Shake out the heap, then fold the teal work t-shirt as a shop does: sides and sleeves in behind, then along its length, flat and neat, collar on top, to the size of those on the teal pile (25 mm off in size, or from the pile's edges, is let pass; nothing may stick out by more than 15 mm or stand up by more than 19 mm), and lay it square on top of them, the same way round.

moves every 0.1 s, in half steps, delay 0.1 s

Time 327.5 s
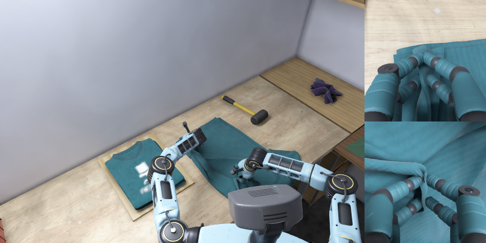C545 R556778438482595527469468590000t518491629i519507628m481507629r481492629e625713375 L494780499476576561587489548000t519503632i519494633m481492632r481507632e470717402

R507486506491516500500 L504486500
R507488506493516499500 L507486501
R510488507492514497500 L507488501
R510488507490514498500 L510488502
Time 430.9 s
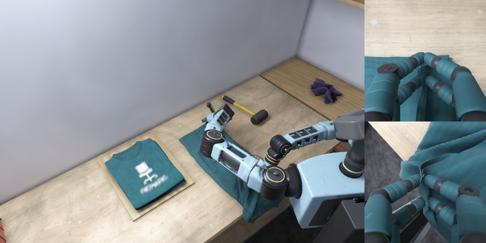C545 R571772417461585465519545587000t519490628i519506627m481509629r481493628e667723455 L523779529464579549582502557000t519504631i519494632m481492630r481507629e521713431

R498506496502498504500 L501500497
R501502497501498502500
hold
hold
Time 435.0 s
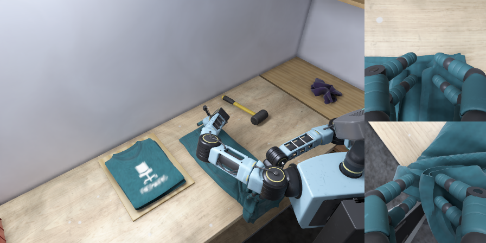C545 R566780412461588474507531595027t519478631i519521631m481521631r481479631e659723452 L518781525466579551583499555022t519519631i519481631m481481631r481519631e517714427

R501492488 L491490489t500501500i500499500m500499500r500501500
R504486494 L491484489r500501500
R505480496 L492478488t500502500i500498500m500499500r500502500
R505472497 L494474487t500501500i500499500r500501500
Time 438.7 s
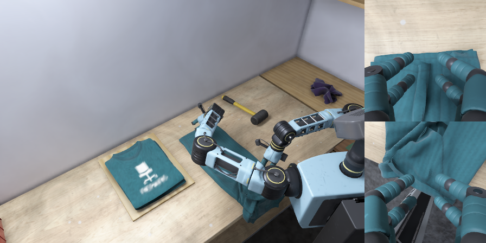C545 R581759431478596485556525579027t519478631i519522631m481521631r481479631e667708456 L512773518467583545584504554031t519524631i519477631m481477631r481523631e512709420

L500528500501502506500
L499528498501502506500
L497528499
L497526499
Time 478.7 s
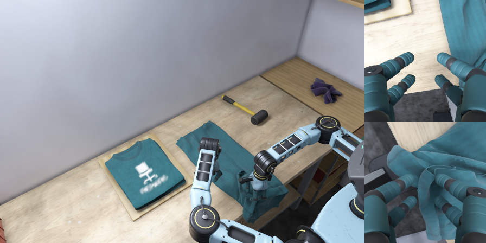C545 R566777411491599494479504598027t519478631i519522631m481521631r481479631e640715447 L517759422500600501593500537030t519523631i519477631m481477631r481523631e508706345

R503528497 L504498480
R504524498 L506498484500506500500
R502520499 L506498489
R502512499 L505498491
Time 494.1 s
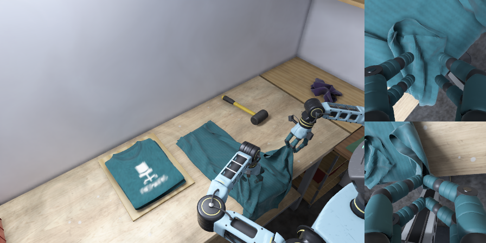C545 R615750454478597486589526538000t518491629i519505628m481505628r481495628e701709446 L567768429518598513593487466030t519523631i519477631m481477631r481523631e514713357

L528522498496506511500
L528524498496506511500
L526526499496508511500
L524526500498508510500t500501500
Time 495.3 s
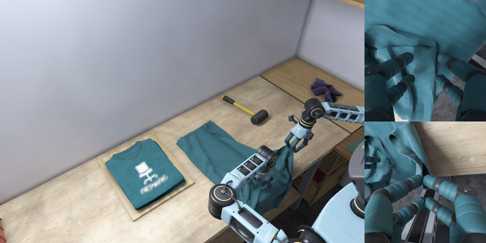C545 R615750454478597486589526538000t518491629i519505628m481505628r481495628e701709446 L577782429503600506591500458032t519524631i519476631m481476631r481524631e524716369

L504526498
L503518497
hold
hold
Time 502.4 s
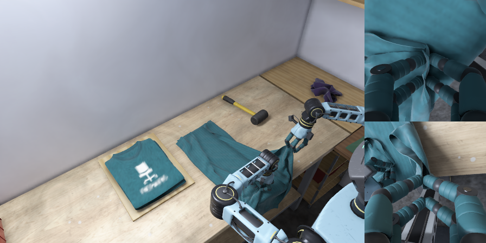C545 R615750454478597486589526538000t518491629i519505628m481505628r481495628e701709446 L580787428503600506590500457000t519510628i519494627m481491628r481507628e526718370

L498492496
L498488496
L498484496
L497480495
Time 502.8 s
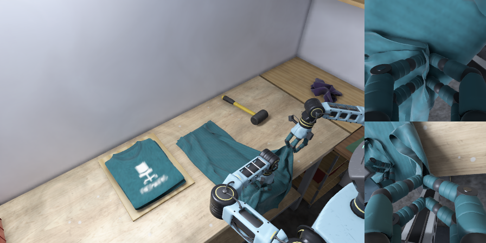C545 R615750454478597486589526538000t518491629i519505628m481505628r481495628e701709446 L580786428503600507590500457000t519510628i519494627m481491628r481507628e526718370

L495474494
L494470492499498498500
L493466490497496499500
L491460489497488499500
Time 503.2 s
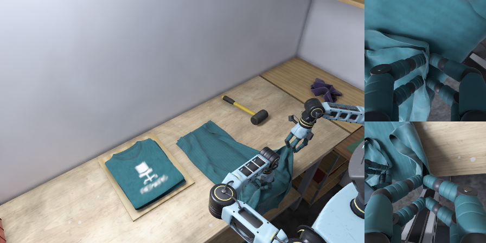C545 R615750454478597486589526538000t518491629i519505628m481505628r481495628e701709446 L579782427503600506591500458000t519510628i519494627m481491628r481507628e525716369

L485456487496480502500
L481448482496474502500
L477444480496474502500
L473442475494472501500
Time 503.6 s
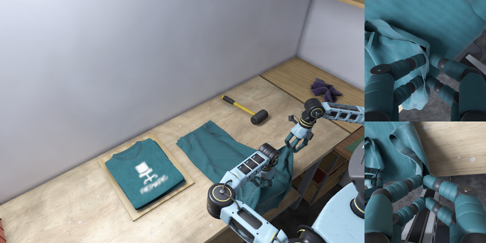C545 R615751454478597486589526538000t518491629i519505628m481505628r481495628e701709446 L577774425502600505595500468000t519510628i519494627m481491628r481507628e523713368

L470440474494472501500
L467440471494472501500
L465440472496474500500
L462444471495474503500
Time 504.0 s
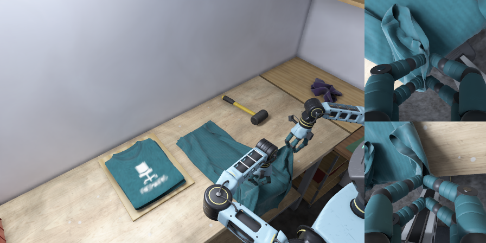C545 R615750454478597486589526538000t518491629i519505628m481505628r481495628e701709446 L571764421501600502599499484000t519510628i519494627m481491628r481507628e519708364

L462448469495472503500
L461452467496468502500
L458454466498464501500
L456456465497462499500
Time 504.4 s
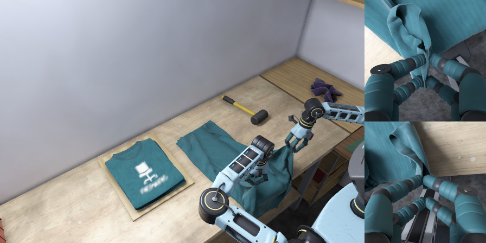C545 R615750454478597486589526538000t518491629i519505628m481505628r481495628e701709446 L565756417500600501600500500000t519510628i519494627m481491628r481507628e516704359

L452456463498462501500
L449460460498462501500
L446462459498460501500
L445466457500460500500
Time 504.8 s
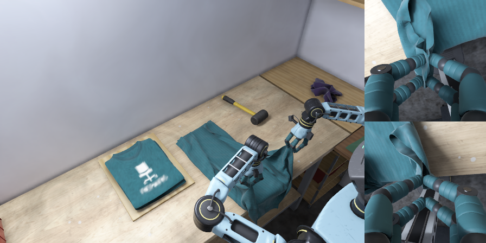C545 R615750454478597486589526538000t518491629i519505628m481505628r481495628e701709446 L557749411500600500597500522000t519510628i519495627m481491628r481507628e511702351

L442472456500460500500
L442482456500460500500e481490438
Re500494500 L441490457498460501500
L438498456498458501500
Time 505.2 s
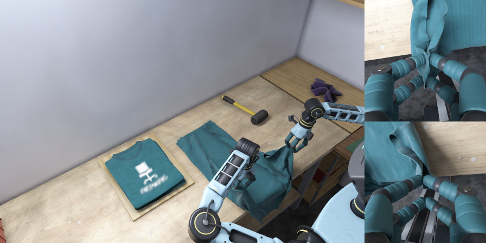C545 R615750454478597486589526538000t518491629i519505628m481505628r481495628e701709446 L547745404501600501590499544000t519510628i519495627m481491628r481507628e507700341

L437504454498458501500
L435510455500456500500
L433514456500456500500
L439518458498460501500
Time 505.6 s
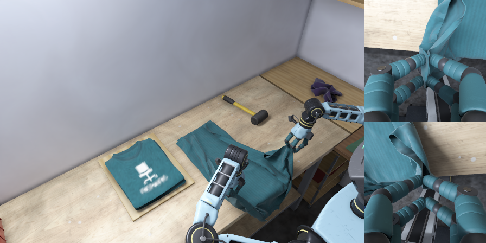C545 R615750454478597486589526538000t518491629i519505628m481505628r481495628e701708446 L536745397501600501576499565000t519510628i519495627m481492628r481507628e504701330

L445520461498466501500
L455520468498472501500
L462518475498478501500
L474512481500484500500
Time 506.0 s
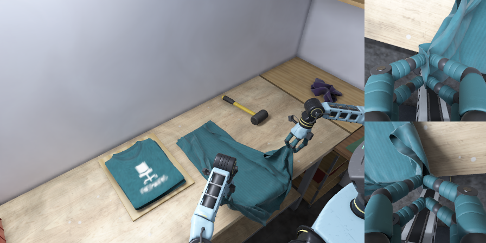C545 R615750453478597486589526538000t518491629i519505628m481505628r481495628e701708446 L527749392501600500562499579000t519510628i519495627m481492628r481507628e503703320

L483508488501490502500
L492504493501494502500
hold
hold
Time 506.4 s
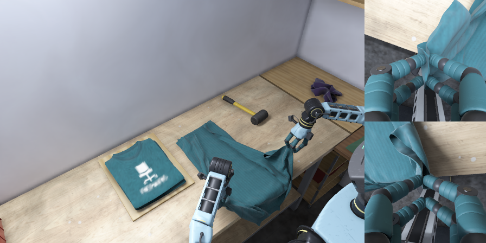C545 R615750453478597486589526538000t518491629i519505628m481505628r481495628e701708446 L524750390500600500557499582000t519510628i519495627m481492628r481507628e503705316

hold
hold
hold
hold
hold
hold
hold
hold
hold
hold
hold
hold
hold
hold
hold
Lm500526484
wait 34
L498500496500498500500
L493502494
L486508489500494500500
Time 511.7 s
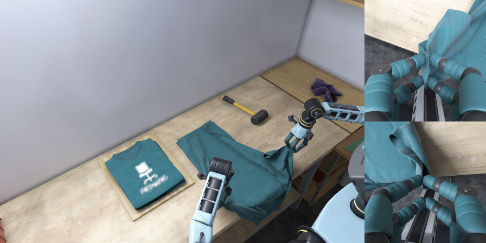C545 R615750453478597486589526538000t518491629i519505628m481505628r481495628e701708446 L524751390500600500556500583000t519510628i519495627m481492628r481508628e503705316

L479512483500490500500
L473518479500488500500
L469520477500486500500
L468522477500486500500
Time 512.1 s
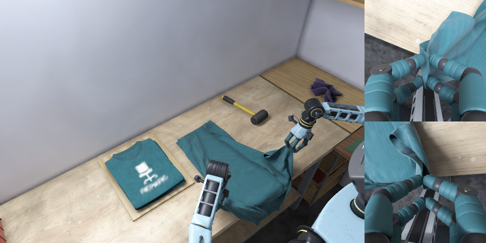C545 R615750453478597486589526538000t518491629i519505628m481505628r481495628e701708446 L521752388500600500552500585000t519510628i519495627m481492628r481508628e503706313

L468524479498486501500
L471524480498486501500
L471526480498486501500
L471526480500486500500
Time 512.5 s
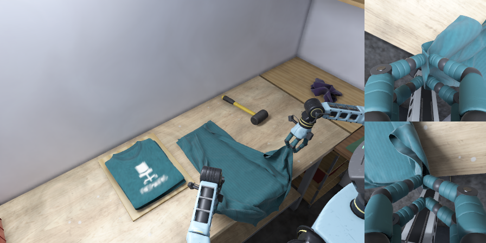C545 R615750453478597486589526538000t518491629i519505628m481505628r481495628e701708446 L515757385500600500545500589000t519510628i519495627m481492628r481508628e503707309

L471528480500486500500
L473528479500488500500
L476530480501488502500
L476532482501488502500
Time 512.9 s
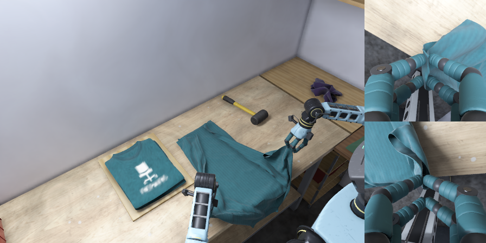C545 R615750453478597486589526538000t518491629i519505628m481505628r481495628e701708446 L510761382501600499538500592000t519510628i519495627m481492628r481508628e504709306

L476532482501488502500
L477532484500488500500
L480530485500490500500
L486524489500492500500
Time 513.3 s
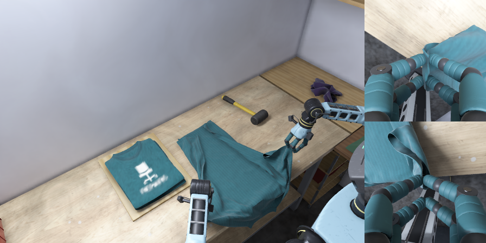C545 R615750453478597486589526538000t518491629i519505628m481505628r481495628e701708446 L506767379500600500532500595000t519510628i519495627m481492628r481508628e505710303

L491516491
hold
hold
hold
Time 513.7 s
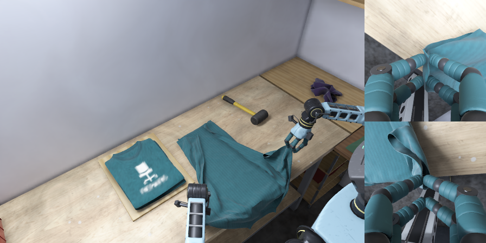C545 R615750453478597486589525538000t518491629i519505628m481505628r481495628e701708446 L504770378500600500528500596000t519510628i519495627m481492628r481508628e505711301

hold
L502500499500498500500
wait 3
L501498497
hold
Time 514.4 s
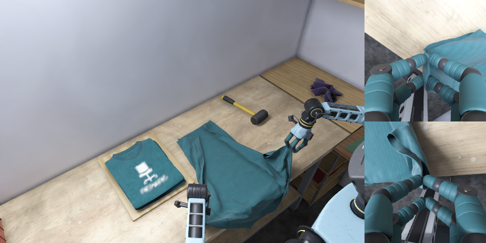C545 R615750453478597486589525538000t518491629i519505628m481505628r481495628e701708446 L504770378500600500527500596000t519510628i519495627m481492628r481508628e505711301

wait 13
L504496500500502500500
L505492502
L511486506500506500500
L517478508500508500500
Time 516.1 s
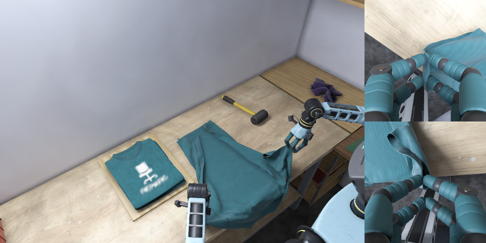C545 R615750453478597486589525538000t518491629i519505628m481505628r481495628e701708446 L504770378500600500528500596000t519510628i519495627m481492628r481508628e505711302

L523470512500512500500
L529462515500514500500
L536456521500516500500
L541452523500520500500
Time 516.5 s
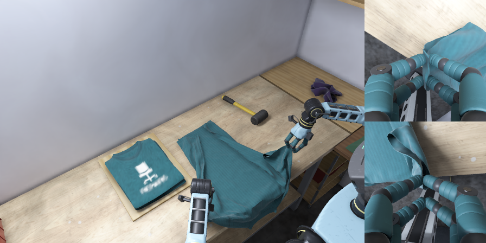C545 R615750453478597486589525538000t518491629i519505628m481505628r481495628e701708446 L508765380500600500535500594000t519510628i519495627m481492628r481508628e504710303

L547450527500522500500e494478536
L550450528502524499500
L553456529500526500500
L553460529500526500500
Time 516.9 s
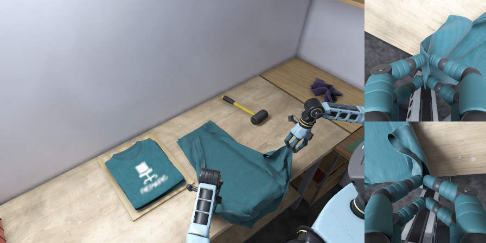C545 R615750453478597486589525538000t518491629i519505628m481505628r481495628e701708446 L515757385500600500546500589000t519510628i519495627m481492628r481508628e504707309

L553466529500528500500
L551468529502528499500
L551470529502528499500
L551470529502528499500
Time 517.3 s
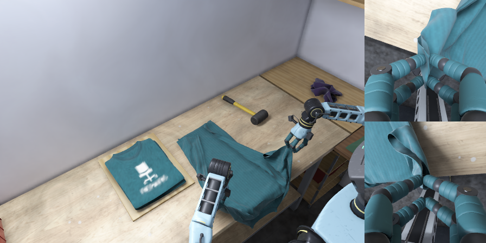C545 R615750453478597486589525538000t518491629i519505628m481505628r481495628e701708446 L524751390500600500560500580000t519510628i519495627m481492628r481508628e503705316

L551474529500528500500
L551476529500528500500
L551480529500528500500
L551482529499528498500
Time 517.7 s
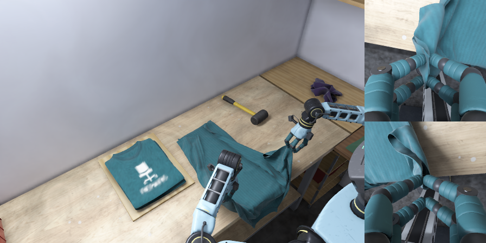C545 R615750453478597486589525538000t518491629i519505628m481505628r481495628e701708446 L532747395499600500572500569000t519510628i519495627m481492628r481508628e503703324

L550486528501528497500
L550492528501528497500
L548498528504528498500
L548502528504528498500
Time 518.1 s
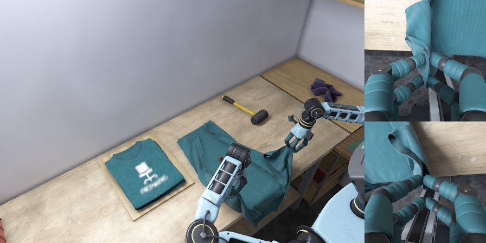C545 R615750454478597486589525538000t518491629i519505628m481505628r481495628e701708446 L541745400500600500582500557000t519510628i519495627m481492628r481508628e505701332

L548504528503526497500
L547508527503526497500e512496541
L547512527505528496500
L547514527505528496500
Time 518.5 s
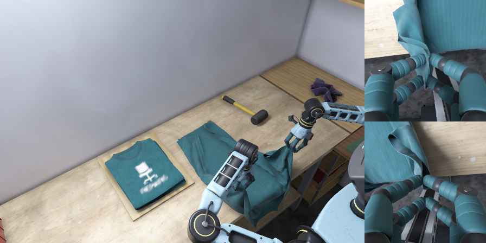C545 R615750454478597486589525538000t518491629i519505628m481505628r481495628e701708446 L549746405502600501590498543000t519510628i519495627m481492628r481508628e507701340

L547516527505528496500
L547518527505528496500
L547520525505528496500
L545522526505528496500
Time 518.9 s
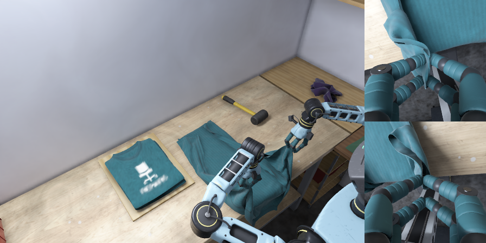C545 R615750454478597486589525538000t518491629i519505628m481505628r481495628e701708446 L557749410504600503596495528000t519510628i519495627m481492628r481508628e509701346

L542522525505526497500
L542526525505526497500
L542532525507526497500
L541536523507528497500
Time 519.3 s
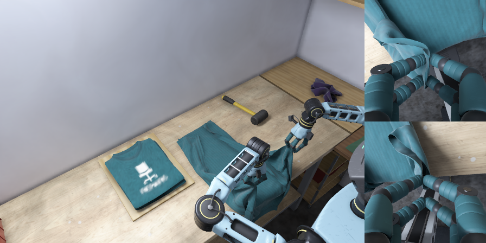C545 R615750454478597486589525538000t518491629i519505628m481505628r481495628e701708446 L564753415506600504599493513000t519510628i519495627m481492628r481508628e512703352

L539540522506526495500
L536544521506526495500
L531542519506522495500
L527540516505520497500
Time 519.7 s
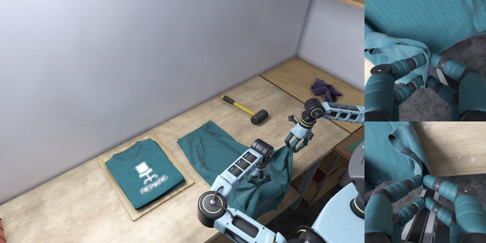C545 R615750454478597486589526538000t518491629i519505628m481505628r481495628e701708446 L571760419509599506600491497000t519510628i519495627m481492628r481508628e514707357

L523532512505516497500
L519526507504512498500
L511518506504508498500
L507512501
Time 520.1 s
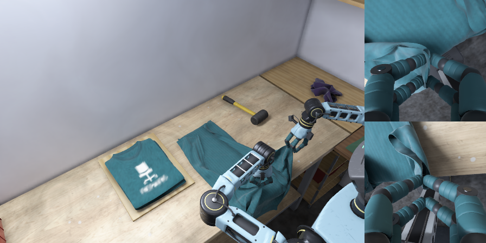C545 R615750454478597486589526538000t518491629i519505628m481505628r481495628e701708446 L574765421511599507599490488000t519510628i519495627m481492628r481508628e516710360

L504506500
hold
hold
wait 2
L499498498500502500500
